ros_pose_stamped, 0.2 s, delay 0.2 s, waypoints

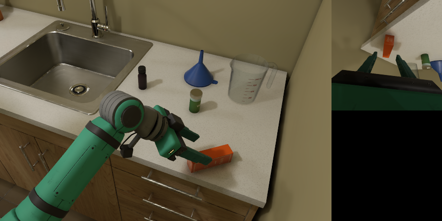R 729 365 83, 54 45 -71, -65 76 -1, 71. Camera 808 -106 678, -25 67 -70, 93 38 2
pose: {position: {x: 0.7293, y: 0.3647, z: 0.0833}, orientation: {x: -0.323, y: 0.865, z: 0.128, w: 0.361}}
gripper: {position: 0.0710}

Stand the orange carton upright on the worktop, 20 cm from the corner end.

pose: {position: {x: 0.7355, y: 0.3703, z: 0.0676}, orientation: {x: -0.329, y: 0.864, z: 0.127, w: 0.360}}
